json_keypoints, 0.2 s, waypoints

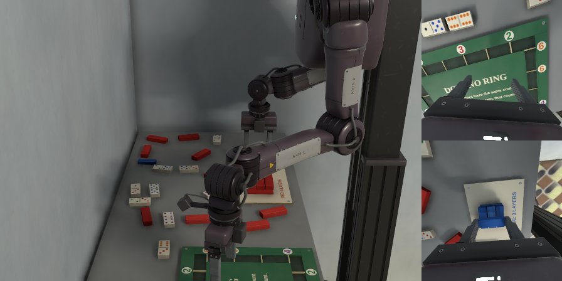R 213 -201 60, 0 0 -100, -100 0 0, 59. L 323 439 75, 0 0 -100, -34 -94 0, 90. Base. Camera 330 1409 813, 2 -91 -41, -100 -2 0
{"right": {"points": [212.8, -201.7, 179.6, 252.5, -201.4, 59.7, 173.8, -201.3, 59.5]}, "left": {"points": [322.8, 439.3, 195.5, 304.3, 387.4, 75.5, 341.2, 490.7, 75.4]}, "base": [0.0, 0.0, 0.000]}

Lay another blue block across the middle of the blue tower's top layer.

{"right": {"points": [212.6, -201.3, 173.3, 247.4, -200.9, 53.4, 178.5, -201.0, 53.2]}, "left": {"points": [322.5, 439.0, 195.6, 304.1, 387.1, 75.7, 340.9, 490.5, 75.5]}, "base": [-0.1, 0.0, 0.000]}
